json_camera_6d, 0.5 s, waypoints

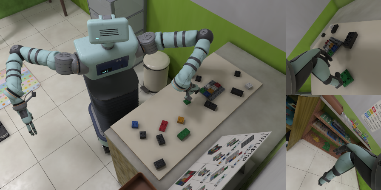R -577 161 1216, 0 60 80, 41 73 -55, 81, tips 13 -10 103, 18 89 104, 3 90 105. L 272 7 1286, 0 60 80, -83 45 -33, 26, tips 13 -13 91, 13 -66 91, 5 -37 62. Base. Camera 1892, 0 -60 -80
{"right": {"position": [-0.577, 0.161, 1.216], "rotation": [0.914, -0.326, 0.241, 0.405, 0.732, -0.547], "gripper": 0.081, "thumb": [0.013, -0.010, 0.103], "index": [0.018, 0.089, 0.104], "middle": [0.003, 0.090, 0.105]}, "left": {"position": [0.272, 0.007, 1.286], "rotation": [0.564, 0.661, -0.496, -0.826, 0.454, -0.334], "gripper": 0.026, "thumb": [0.013, -0.013, 0.091], "index": [0.013, -0.066, 0.091], "middle": [0.005, -0.037, 0.062]}, "base": [0.000, 0.000, 0.000]}

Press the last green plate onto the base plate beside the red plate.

{"right": {"position": [-0.577, 0.161, 1.216], "rotation": [0.914, -0.326, 0.240, 0.405, 0.732, -0.547], "gripper": 0.081, "thumb": [0.013, -0.010, 0.103], "index": [0.018, 0.089, 0.104], "middle": [0.003, 0.090, 0.105]}, "left": {"position": [0.249, 0.027, 1.280], "rotation": [0.533, 0.679, -0.506, -0.846, 0.426, -0.319], "gripper": 0.026, "thumb": [0.013, -0.012, 0.091], "index": [0.013, -0.066, 0.091], "middle": [0.005, -0.037, 0.062]}, "base": [0.000, 0.000, 0.000]}
